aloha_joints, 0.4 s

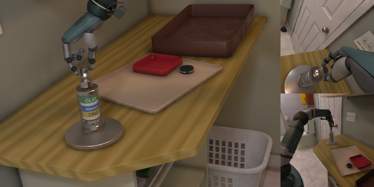R joints -17 36 63 44 0, 722 220 193, 0 0 -100, 96 30 0, 7, tips 3 31 124, 27 61 126, 6 44 77. Torso joints 530. Base. Camera 374 1159 565, 20 -89 -42, -98 -17 -10
[-0.300, 0.622, 1.098, 0.777, -0.001, 0.07, 0.003, 0.031, 0.124, 0.027, 0.061, 0.126, 0.006, 0.044, 0.077, 0.530, 0.000, 0.000, 0.000]

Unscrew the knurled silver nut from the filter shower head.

[-0.300, 0.622, 1.098, 0.777, -0.001, 0.02, 0.016, 0.036, 0.123, 0.016, 0.055, 0.124, 0.006, 0.044, 0.077, 0.530, 0.000, 0.000, 0.000]
